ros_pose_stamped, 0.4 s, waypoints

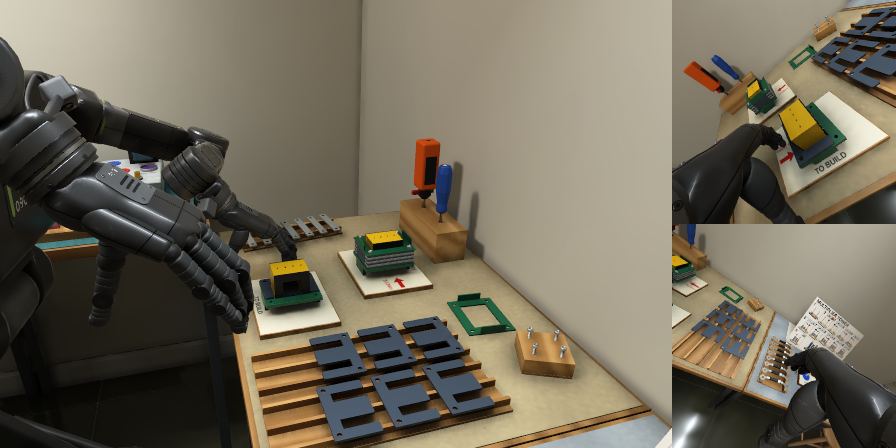R 355 -381 275, 0 -1 -100, 100 0 0, 96, tips 15 -12 123, 21 106 124, 4 106 125, -13 107 122, -28 104 102. L 409 77 47, 0 -1 -100, -99 -17 0, 96, tips 15 24 117, 21 -94 125, 4 -98 125, -13 -117 116, -27 -111 97. Base. Camera 455 -765 529, 10 90 -42, 99 -11 0
right_pose: {position: {x: 0.3554, y: -0.3806, z: 0.2752}, orientation: {x: 0.707, y: 0.707, z: 0.000, w: 0.003}}
right_gripper: {position: 0.0960}
right_thumb: {thumb_x: 0.0149, thumb_y: -0.0120, thumb_z: 0.1231}
right_index: {index_x: 0.0211, index_y: 0.1057, index_z: 0.1242}
right_middle: {middle_x: 0.0039, middle_y: 0.1063, middle_z: 0.1253}
right_ring: {ring_x: -0.0125, ring_y: 0.1067, ring_z: 0.1216}
right_little: {little_x: -0.0282, little_y: 0.1044, little_z: 0.1022}
left_pose: {position: {x: 0.4086, y: 0.0771, z: 0.0475}, orientation: {x: 0.765, y: -0.644, z: 0.001, w: 0.003}}
left_gripper: {position: 0.0960}
left_thumb: {thumb_x: 0.0153, thumb_y: 0.0245, thumb_z: 0.1170}
left_index: {index_x: 0.0215, index_y: -0.0937, index_z: 0.1249}
left_middle: {middle_x: 0.0044, middle_y: -0.0983, middle_z: 0.1251}
left_ring: {ring_x: -0.0126, ring_y: -0.1171, ring_z: 0.1156}
left_little: {little_x: -0.0275, little_y: -0.1113, little_z: 0.0973}
base: {forward: 0.0000, left: 0.0000, turn_left: 0.000}

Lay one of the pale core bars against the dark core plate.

right_pose: {position: {x: 0.3557, y: -0.3803, z: 0.2751}, orientation: {x: 0.707, y: 0.707, z: 0.000, w: -0.001}}
left_pose: {position: {x: 0.4074, y: 0.0858, z: 0.0617}, orientation: {x: 0.748, y: -0.663, z: 0.000, w: 0.003}}
left_thumb: {thumb_x: 0.0153, thumb_y: 0.0195, thumb_z: 0.1190}
left_index: {index_x: 0.0215, index_y: -0.1127, index_z: 0.1199}
left_middle: {middle_x: 0.0044, middle_y: -0.1133, middle_z: 0.1211}
left_ring: {ring_x: -0.0126, ring_y: -0.1141, ring_z: 0.1176}
left_little: {little_x: -0.0285, little_y: -0.1113, little_z: 0.0973}
base: {forward: -0.0006, left: 0.0002, turn_left: 0.000}
